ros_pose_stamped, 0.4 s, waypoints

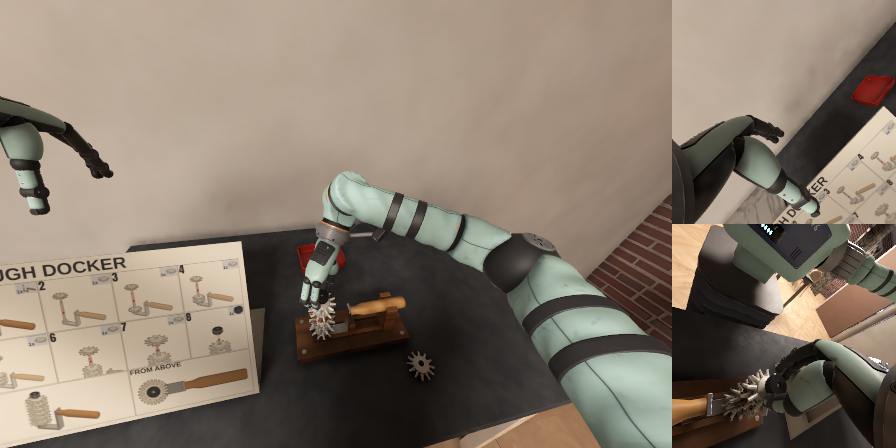R 466 -34 158, 0 0 -100, -74 67 0, 29, tips 13 18 104, 20 61 105, 6 60 105. L 489 275 396, 0 0 -100, -100 0 0, 81, tips 13 10 103, 18 -89 104, 3 -90 105. Base. Camera 186 -12 530, 81 -13 -58, -14 -99 3
right_pose: {position: {x: 0.4662, y: -0.0337, z: 0.1577}, orientation: {x: 0.405, y: -0.914, z: -0.001, w: 0.001}}
right_gripper: {position: 0.0294}
right_thumb: {thumb_x: 0.0133, thumb_y: 0.0183, thumb_z: 0.1044}
right_index: {index_x: 0.0200, index_y: 0.0606, index_z: 0.1053}
right_middle: {middle_x: 0.0055, middle_y: 0.0599, middle_z: 0.1051}
left_pose: {position: {x: 0.4893, y: 0.2753, z: 0.3964}, orientation: {x: 0.708, y: -0.706, z: 0.001, w: 0.001}}
left_gripper: {position: 0.0806}
left_thumb: {thumb_x: 0.0127, thumb_y: 0.0103, thumb_z: 0.1033}
left_index: {index_x: 0.0178, index_y: -0.0890, index_z: 0.1043}
left_middle: {middle_x: 0.0035, middle_y: -0.0895, middle_z: 0.1052}
base: {forward: 0.0000, left: 0.0000, turn_left: 0.000}

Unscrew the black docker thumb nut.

right_pose: {position: {x: 0.4672, y: -0.0338, z: 0.1563}, orientation: {x: 0.356, y: -0.934, z: 0.000, w: 0.002}}
right_thumb: {thumb_x: 0.0128, thumb_y: 0.0186, thumb_z: 0.1044}
right_index: {index_x: 0.0200, index_y: 0.0604, index_z: 0.1053}
right_middle: {middle_x: 0.0055, middle_y: 0.0596, middle_z: 0.1051}
left_pose: {position: {x: 0.4893, y: 0.2754, z: 0.3964}, orientation: {x: 0.708, y: -0.706, z: 0.000, w: 0.001}}
base: {forward: -0.0001, left: 0.0000, turn_left: 0.000}
